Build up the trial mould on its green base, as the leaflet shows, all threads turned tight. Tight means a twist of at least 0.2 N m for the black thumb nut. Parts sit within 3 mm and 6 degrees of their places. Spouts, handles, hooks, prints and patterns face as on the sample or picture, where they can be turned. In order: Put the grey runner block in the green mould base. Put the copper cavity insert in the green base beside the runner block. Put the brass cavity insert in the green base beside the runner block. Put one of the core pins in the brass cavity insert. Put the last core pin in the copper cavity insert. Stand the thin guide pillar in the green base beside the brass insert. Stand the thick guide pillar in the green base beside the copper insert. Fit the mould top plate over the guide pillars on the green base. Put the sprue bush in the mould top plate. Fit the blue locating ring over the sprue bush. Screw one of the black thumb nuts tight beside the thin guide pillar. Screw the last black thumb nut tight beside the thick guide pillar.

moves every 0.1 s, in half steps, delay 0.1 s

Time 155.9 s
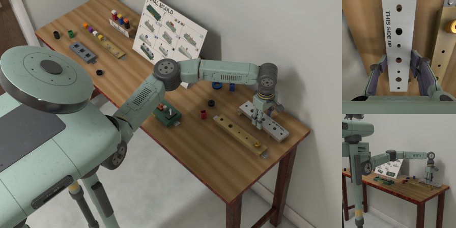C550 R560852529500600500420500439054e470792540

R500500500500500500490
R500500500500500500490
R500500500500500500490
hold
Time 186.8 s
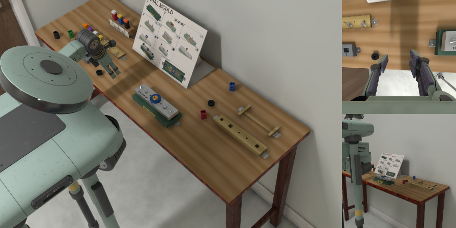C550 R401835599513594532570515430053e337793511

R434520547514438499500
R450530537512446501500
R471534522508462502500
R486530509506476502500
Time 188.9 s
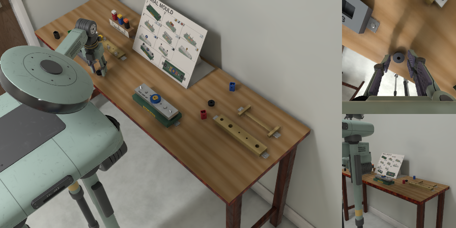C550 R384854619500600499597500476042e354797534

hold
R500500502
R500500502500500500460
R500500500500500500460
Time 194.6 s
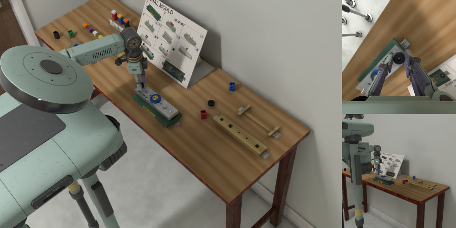C550 R436841579500600500510500600028e358777533

R500500500500572500500
R500500500500598500500
R500500500500608500500
R500500500500612500500
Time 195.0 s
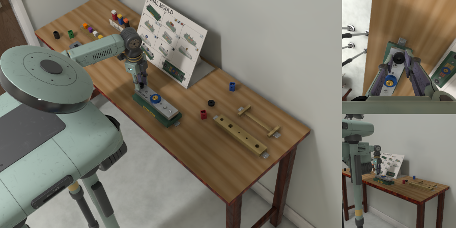C550 R436841579500600500559500581028e358780533

R500500502500616500500
R500500502500616500500e498532508
R500500502500616498500
R500500500500614498500
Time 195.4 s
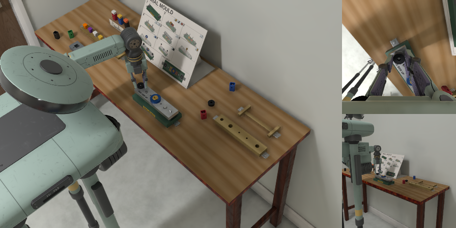C550 R436841579500600500598500521028e358786535

R500500500500614498500
R500500500500614498500
R500500500500616498500
R500500500500614498500
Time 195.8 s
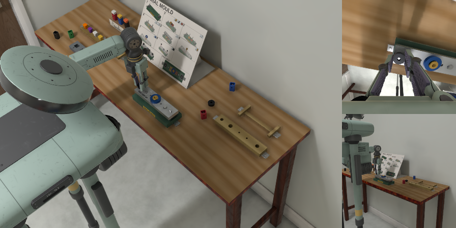C550 R436841579500600500575500434028e357791536

R500500500500616498500
R500500500500616498500e502494500
R500500500498616498500
R500500500498618498500
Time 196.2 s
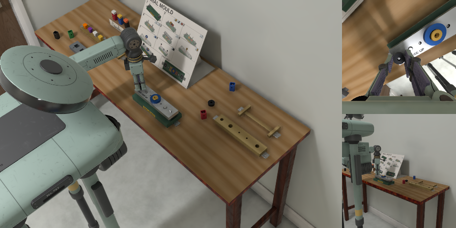C550 R436841579500600500501500400028e357793536

R500498500498614498500
R500498500498616498500e502504502
R500498500498616500500e504480500
R500498500500616500500
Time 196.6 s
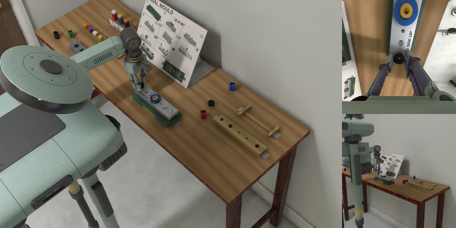C550 R436841579501600499427500432028e357795537

R500498500500614500500
R500498500500616500500
R500498500500614498500e502482498
R500498500500614498500
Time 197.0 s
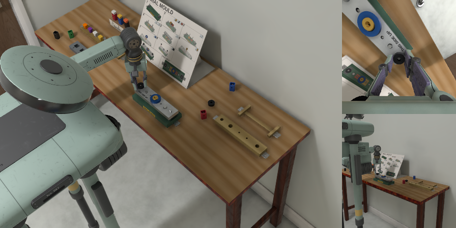C550 R436841579500600499400500498028e357795537

R500498500500612498500
R500498500500606498500
R500498500500588498500
R500498500500554498500
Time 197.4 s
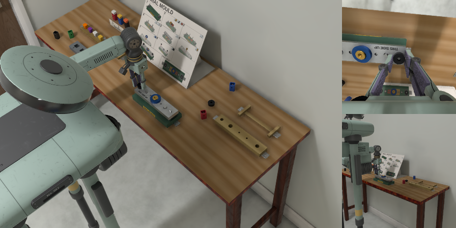C550 R436841579500600499434500575028e358794537

hold
hold
hold
R500498500500500500510
R500498500500492500500
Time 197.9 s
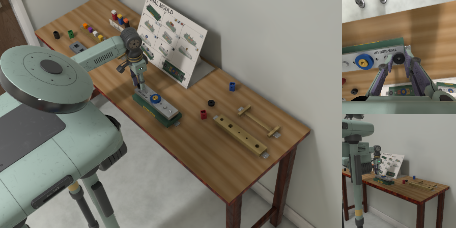C550 R436841579500600499447500585028e358796537

R500498500500456498500
R500500500500420498500
R500502500500398500500
R500502500500388502500
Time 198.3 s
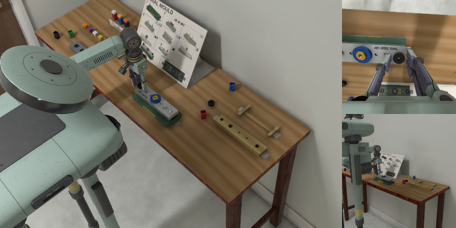C550 R436841579501600500425501566038e357794537

R500500500500384500500e500470494
R500500500500384500500
R500500500500386500500
R500500500500384500500
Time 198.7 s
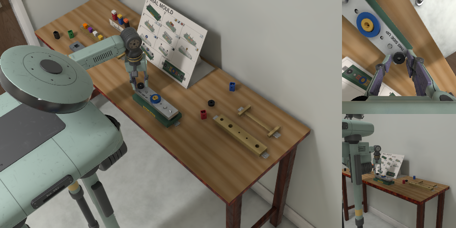C550 R436841579500600500400500491038e357789536

R500498500500384500500
R500498500500386500500
R500500500500382500500
R500502500500384500500
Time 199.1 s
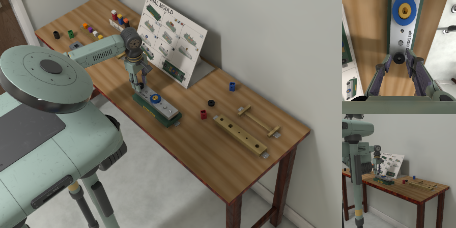C550 R436841579500600500440500420038e358783534

R500500500500386500500
R500500500500384500500
R500498500500386500500
R500498500500386500500e504484496
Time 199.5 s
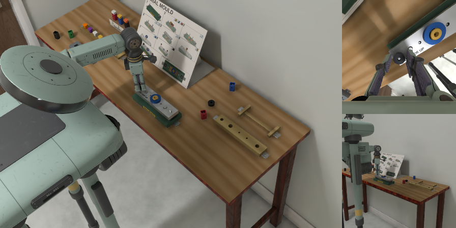C550 R436841579500600500520500402038e358777533

R500500500500384500500e500498498
R500500500500384500500
R500500500500384500500e498504500
R500498500500384500500e500504502
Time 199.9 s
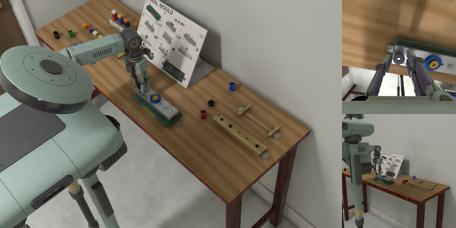C550 R436841579500600500586500448038e359775532

R500502500500384500500e498508502
R500500500500386502500e500504502
R500500500500384500500
R500500500500384500500e500504502
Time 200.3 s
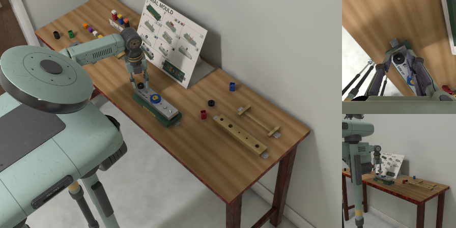C550 R436841579500600500598500519038e359776532

R500500500500386500500e500504502
R500500500500386500500
R498500500498390500500
R500500500500402500500
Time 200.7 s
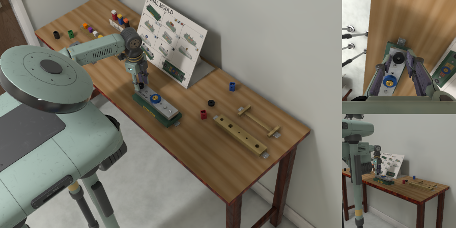C550 R436841580500600500552500586038e359774532

R500500500500438500500
hold
R500500500500496500500
hold
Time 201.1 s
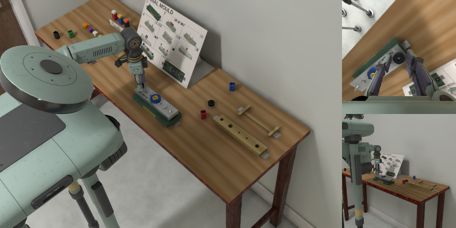C550 R436841579500600500497500600038e360770531

hold
R500500500500502500462
hold
R500500500500504500500
R500500500500512500500
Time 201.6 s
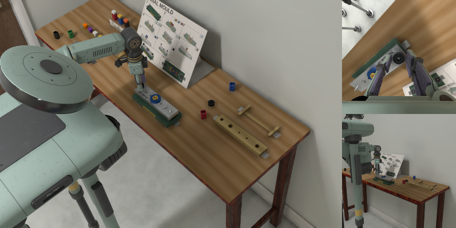C550 R436841579500600500498500600034e360770531

R500500502500542500500
R500500502500578500500e492530508
R500500502500602500500
R500500502500612498500
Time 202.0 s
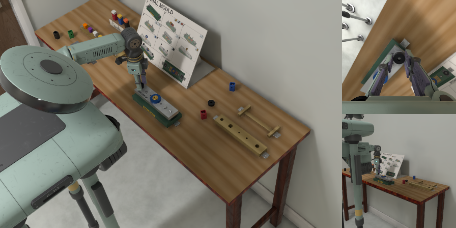C550 R436841579500600499527501596028e360773532

R500500502500616498500
R500500502500616498500
R500500502500616498500
R502500502500616498500
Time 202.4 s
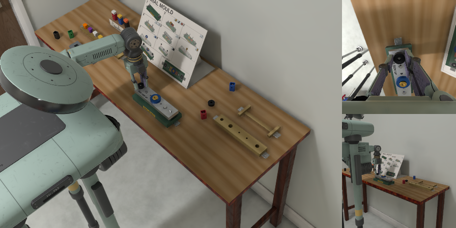C550 R436841579500600499588500547027e358779533

R502500502502618498500
R502500502502616498500
R502500502500616498500
R502500502500616498500e498534508
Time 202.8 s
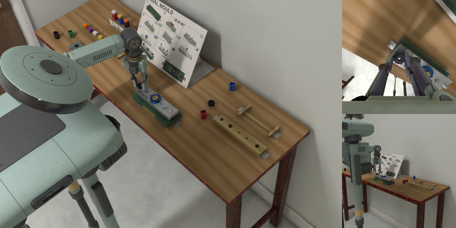C550 R436841579500600499597500476027e358785535

R502500500500616498500
R502500500500618498500
R502500500500616498500
R502500500498616498500
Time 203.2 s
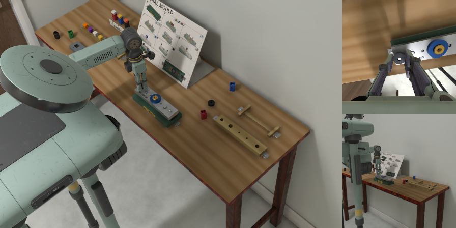C550 R436841579499600500548500412027e357791536

R502500500498614498500
R502500500498618498500e500502500
R500500500498618498500e500492498
R500500500498614500500
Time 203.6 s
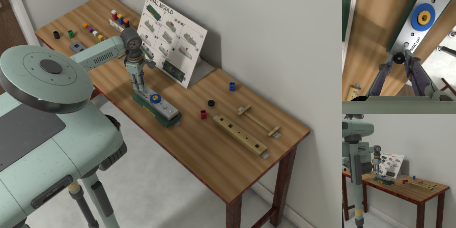C550 R436841580500600500456500410027e357793536

R500500500498616500500
R500500500498616500500
R500500500500616500500e500488498
R500500500500614500500e502480498
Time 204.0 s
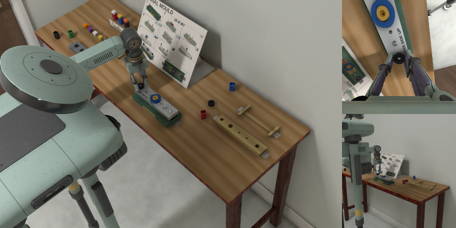C550 R436841579500600500404500472027e358795537

R500500500500614500500
R500500500500614500500
R500500500500610500500
R500500500500594500500
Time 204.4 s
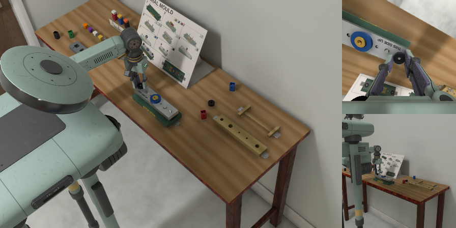C550 R436841579500600499414500552027e358794537

R498500502500558500500
R498500502500524500500
hold
hold
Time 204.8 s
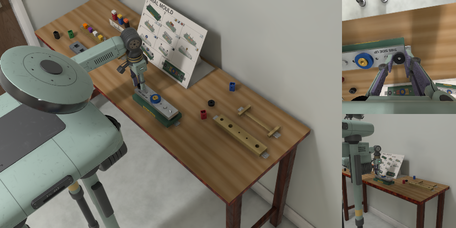C550 R436841579500600500446500584027e358796537

R500500500500500500500
hold
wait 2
R498500502500498500510
R498500502500488500500
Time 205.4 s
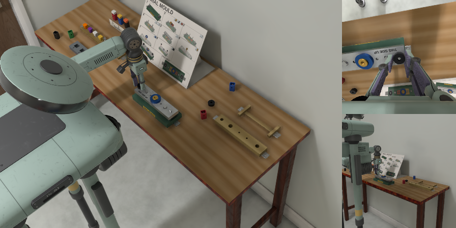C550 R436841579500600500446500584027e358796537

R498500502500454500500
R500500500500418500500
R500500500500396500500
R500500500500388500500
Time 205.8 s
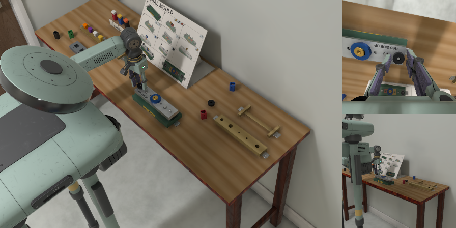C550 R436841580500600500417500556038e358795537

R500500500500386500500
R500500500500386500500
R500500500500384500500
R500500500500386500500
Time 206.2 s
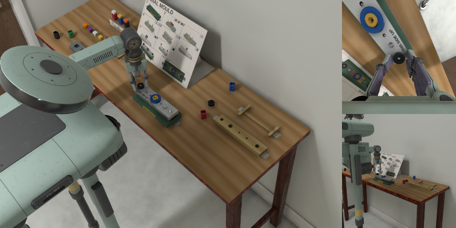C550 R436841580500600500402500478038e357791536

R500498500500382500500
R500500500500382500500
R500500500500384500500
R500500500500384500500
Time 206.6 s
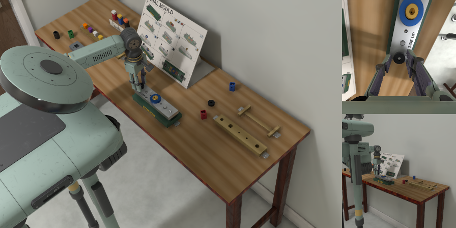C550 R436841580500600500442500418038e357786535

R500500500500384500500
R500500500500388500500
R500500498498386500500
R500500500500384500500
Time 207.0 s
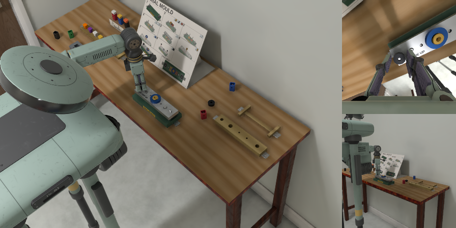C550 R436841580500600500521500402038e358780533

R500498500500384500500
R500498500500384500500e502496500
R500500500500386500500
R500502500500384500500e500506502
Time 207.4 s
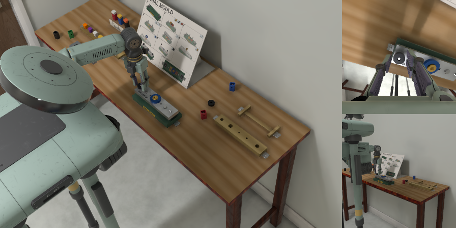C550 R436841579501600500592499461038e359775532

R500500500500386502500e500506502
R500500500500384500500
R500500500500386500500e500504502
R500498500500384500500e500504502
